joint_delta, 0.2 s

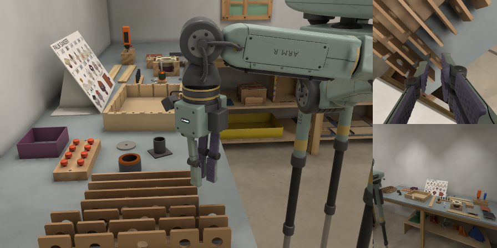R joints -64 113 81 93 66 98 40, 717 114 127, -1 0 -100, -96 -29 1, 18. Torso joints 598. Base. Camera 1038 568 455, -50 -78 -38, -84 54 -1

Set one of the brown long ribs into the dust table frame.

R540509526458502487414500 B500500500
